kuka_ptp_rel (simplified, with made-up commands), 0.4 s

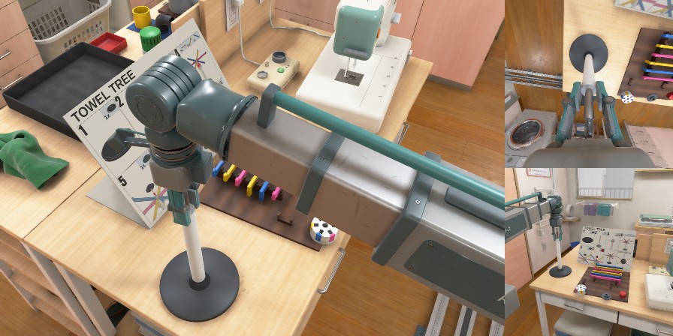R joints -2 98 76 78 0 -98 170, 657 22 253, 0 0 -100, 21 -98 0, 24. Torso joints 706. Camera 360 331 808, 33 -58 -74, -87 -50 0

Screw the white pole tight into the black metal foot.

PTP_REL {A1 -0.09, A2 0.02, A3 -0.1, A4 -0.1, A5 -0.20, A6 -0.05, A7 -18.44}
GRIP(35.5)
